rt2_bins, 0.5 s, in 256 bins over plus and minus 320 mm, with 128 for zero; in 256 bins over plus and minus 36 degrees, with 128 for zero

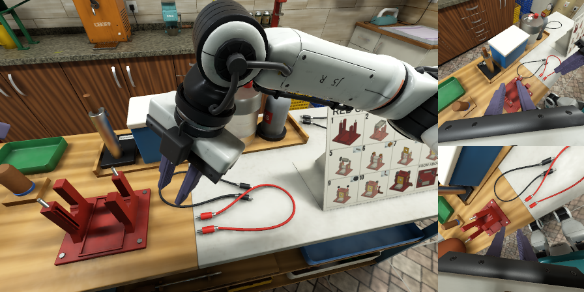R 353 59 227, 4 35 -94, -64 -71 -29, 32. L 414 326 340, 44 -40 -80, -49 -86 15, 32. Base. Head -5 44. Camera 152 -7 525, 72 -6 -70, -9 -100 0

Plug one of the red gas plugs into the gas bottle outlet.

0 128 128 128 128 128 128 191 128 128 128 128 128 128 192 128 128 108 128 128
